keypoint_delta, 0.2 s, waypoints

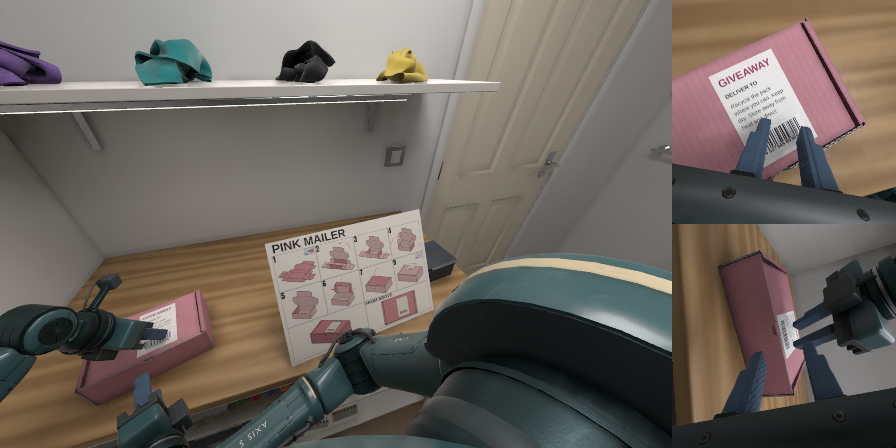R -339 478 164, -68 22 69, -12 -97 19, 38. L -408 482 274, 6 88 47, 99 0 -14, 28. Base. Head -37 34. Camera 585, 0 57 82, 100 0 0

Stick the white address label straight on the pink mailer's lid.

R500500500503520495498478504 L482481472519499496485501501 B500500500
